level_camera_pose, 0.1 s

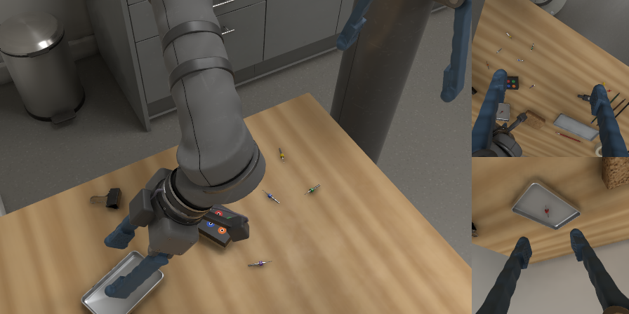R -160 635 322, -58 81 -10, 17 0 -99, 60. L 193 394 463, 0 100 0, 77 0 -64, 124. Camera 716, 0 78 63, 100 0 0
R460659331442581490517500401060 L548598366500600500577500436124

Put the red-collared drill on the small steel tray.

R466648332442581491517501401060
